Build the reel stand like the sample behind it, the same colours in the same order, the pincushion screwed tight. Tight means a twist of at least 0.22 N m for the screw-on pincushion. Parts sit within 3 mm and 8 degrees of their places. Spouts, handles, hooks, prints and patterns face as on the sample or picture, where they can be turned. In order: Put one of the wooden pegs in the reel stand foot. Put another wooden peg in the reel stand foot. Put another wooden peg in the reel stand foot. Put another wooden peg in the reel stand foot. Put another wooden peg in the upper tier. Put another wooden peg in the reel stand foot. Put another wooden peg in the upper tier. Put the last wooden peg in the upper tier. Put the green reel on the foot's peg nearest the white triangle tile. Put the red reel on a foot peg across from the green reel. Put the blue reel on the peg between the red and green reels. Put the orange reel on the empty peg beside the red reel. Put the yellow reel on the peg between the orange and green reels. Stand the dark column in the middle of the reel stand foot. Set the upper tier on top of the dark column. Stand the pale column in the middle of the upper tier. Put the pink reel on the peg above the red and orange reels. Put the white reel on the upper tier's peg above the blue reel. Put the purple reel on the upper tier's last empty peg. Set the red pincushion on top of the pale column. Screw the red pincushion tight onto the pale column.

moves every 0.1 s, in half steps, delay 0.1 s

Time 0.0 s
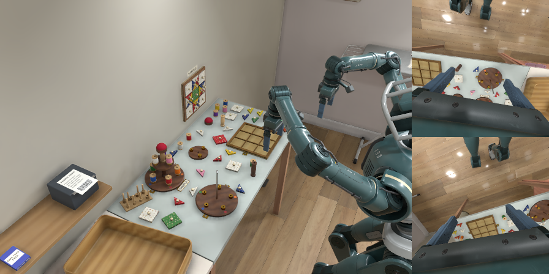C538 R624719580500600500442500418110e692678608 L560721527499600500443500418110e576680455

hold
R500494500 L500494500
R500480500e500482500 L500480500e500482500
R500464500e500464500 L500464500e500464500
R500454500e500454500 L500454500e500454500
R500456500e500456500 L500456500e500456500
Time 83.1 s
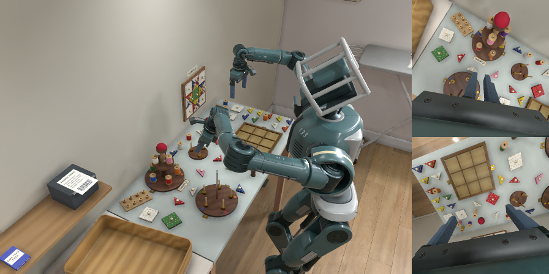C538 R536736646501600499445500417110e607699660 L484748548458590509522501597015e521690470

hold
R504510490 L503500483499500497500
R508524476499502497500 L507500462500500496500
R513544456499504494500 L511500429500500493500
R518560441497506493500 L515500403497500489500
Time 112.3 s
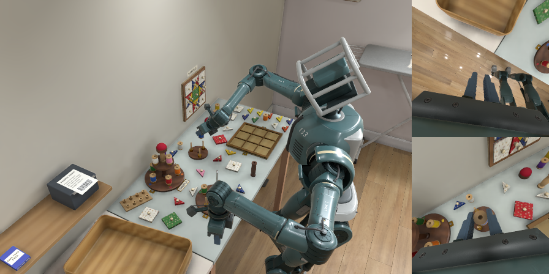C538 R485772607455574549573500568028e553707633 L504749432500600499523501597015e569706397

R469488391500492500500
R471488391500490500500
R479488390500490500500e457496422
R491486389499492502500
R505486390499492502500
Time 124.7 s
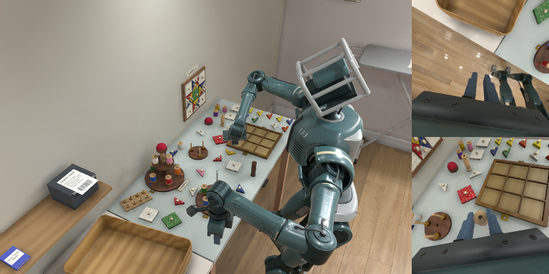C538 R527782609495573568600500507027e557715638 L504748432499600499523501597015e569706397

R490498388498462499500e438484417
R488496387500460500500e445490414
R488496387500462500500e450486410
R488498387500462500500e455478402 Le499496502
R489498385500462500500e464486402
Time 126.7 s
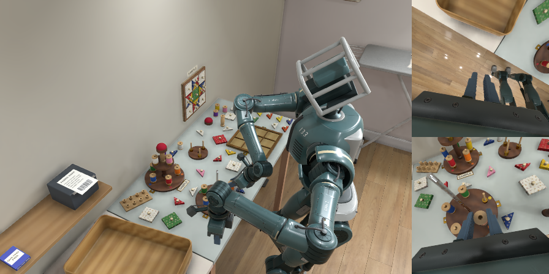C538 R519785533445573540558500581027e535712577 L504749432499600499523501597015e569705397

R500544500
R500548500
R500534500
R500518500
hold
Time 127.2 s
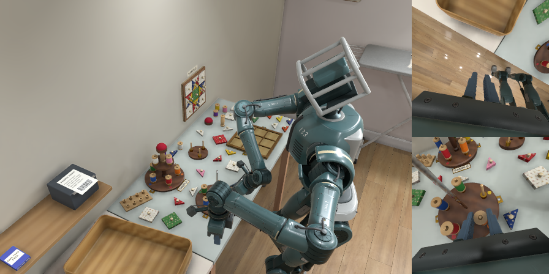C538 R519794533445573540558500582027e535718576 L504749432499600499523501597015e569705397

hold
hold
R500500500500500500514
hold
hold
hold
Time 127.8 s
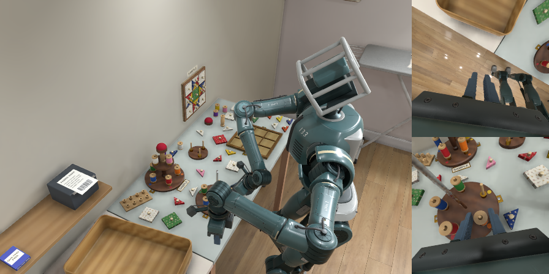C538 R519794533445573540558500582041e536718576 L504749432499600499523501597015e569705397

R500490500
R500474500
R499452509
R499428525
R498430553498502499500
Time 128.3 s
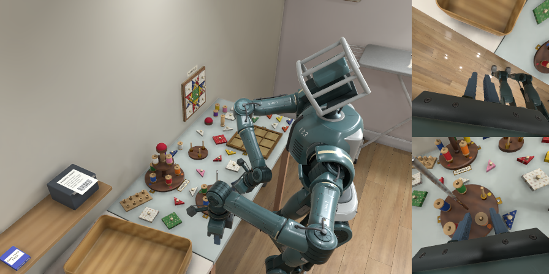C538 R519789534445573539558500582041e535715577 L504749432499600499523501597015e569705397

R496458587
R495488610499504497500e511468603
R495502615499504497500e520472609
R496504613499504497500e528478607
R496504613499504497500e537478608
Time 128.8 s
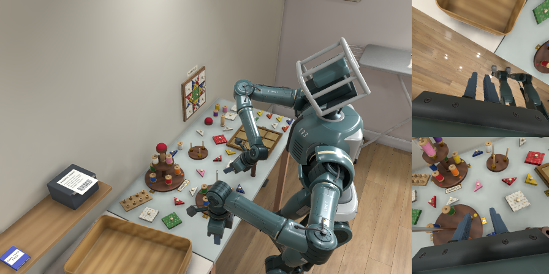C538 R518780559447575539560500580041e539704606 L504749432499600499523501597015e569705397

R495506615499504497500e547482607
R495506615499502497500e558482604
R495504615499502497500e568484603
R495504615497504498500e581498604
R494506612497504498500e590516598
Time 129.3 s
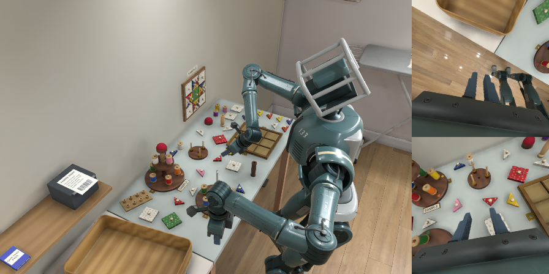C538 R517781587450577540561500579041e551700629 L504749432499600499523501597015e569705397

R495506615499504497500e603530596
R495504615499504497500e608534584
R494504616e609530567
R494504616498502499500e605526551
R495504615498504499500e596526538
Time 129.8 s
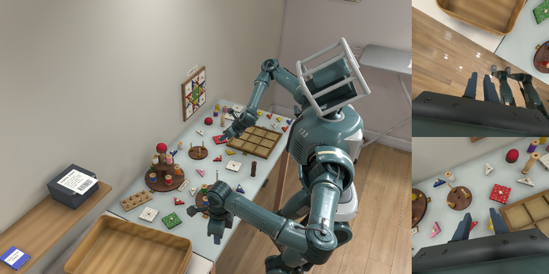C538 R516782617453579540564499577041e578706652 L504749432500600499523501597015e569705397

R494504616498504499500e585516529
R493504613499502497500 Le500494500
R495504615499502497500
R494504612498504499500
R493502613498504499500
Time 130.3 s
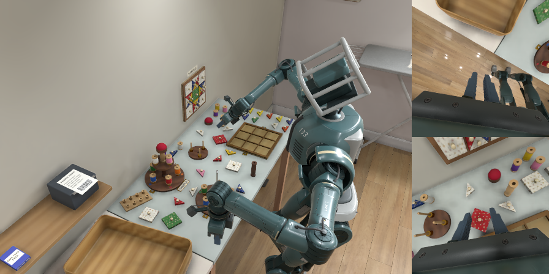C538 R515784648456580540566499575041e599710660 L504749432500600499523501597015e569705397

R496506613499504497500e523500500
R494504616499504497500e514498500
R493504613498502499500
R495504615498502499500
R496504613499502497500
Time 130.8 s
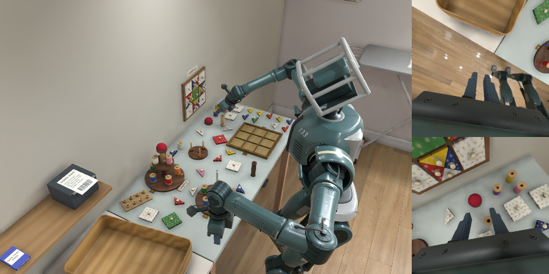C538 R514785682459582540568499573041e605711660 L504749432500600499523501597015e569705397

R493504613499504497500
R493506613498504499500
R494512612498504499500
R496524606499502497500
R495534577
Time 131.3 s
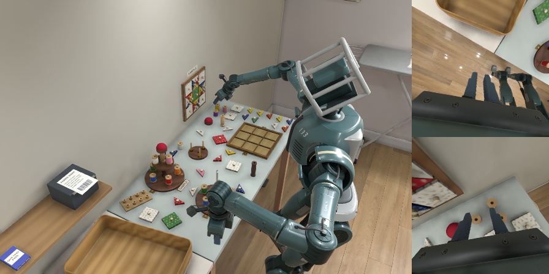C538 R513787709462584539571499571041e597712659 L504749432499600499523501597015e569705397

R497542538
R500534507500502500500
hold
hold
hold
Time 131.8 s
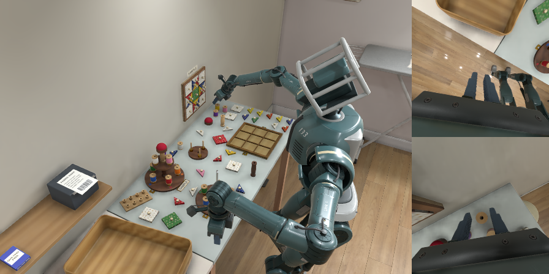C538 R512794719463584539571499570041e588718656 L504749432499600499523501597015e569705397

R500514500
R501528498500498500500
R499536497
R500534500
R500522500
